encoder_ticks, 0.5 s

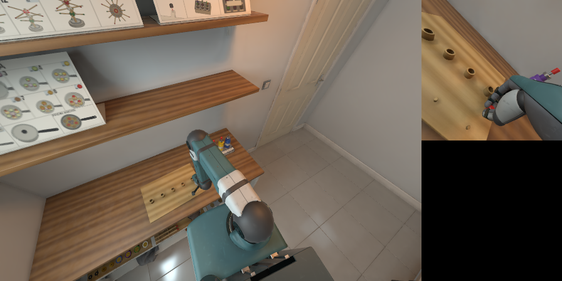R joints -12 82 111 -50 0, 462 101 44, 0 0 -100, 98 21 0, 5, tips 15 37 124, 21 55 125, 4 60 125. Torso joints 931. Base. Camera 13 148 1059, 61 -21 -76, -33 -94 0
1911,2979,3308,1484,2048,5,15,37,124,21,55,125,4,60,125,931,0,0,2048

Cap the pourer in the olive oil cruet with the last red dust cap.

2044,2872,3333,1563,2048,0,16,48,120,20,49,123,5,54,123,931,0,0,2048
